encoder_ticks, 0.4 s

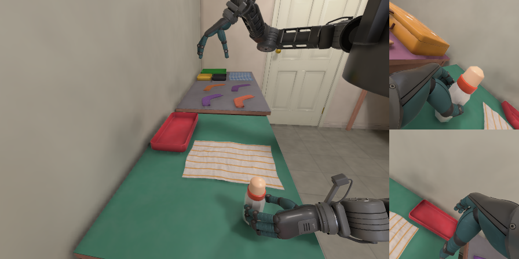R joints 83 32 -60 101 -125 98 -124, 586 -108 395, 0 0 -100, 100 0 0, 96, tips 15 -9 124, 21 102 125, 4 103 125, -12 103 122. L joints -37 12 20 119 68 -17 28, 423 362 76, 71 -61 -36, -65 -76 -2, 43, tips 16 -16 124, 20 -75 125, 3 -74 126, -13 -73 122. Torso joints 360. Camera 508 703 487, 18 -86 -48, -98 -19 -4
2991,2415,1365,3193,623,3166,635,96,15,-9,124,21,102,125,4,103,125,-12,103,122,1625,2184,2275,3399,2817,1851,2361,43,16,-16,124,20,-75,125,3,-74,126,-13,-73,122,360

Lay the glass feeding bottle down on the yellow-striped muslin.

2959,2400,1336,3178,585,3126,647,57,15,12,124,21,81,125,4,82,125,-12,82,122,1654,2176,2264,3536,2468,1674,2569,29,17,-45,117,20,-60,122,4,-64,122,-12,-70,121,360
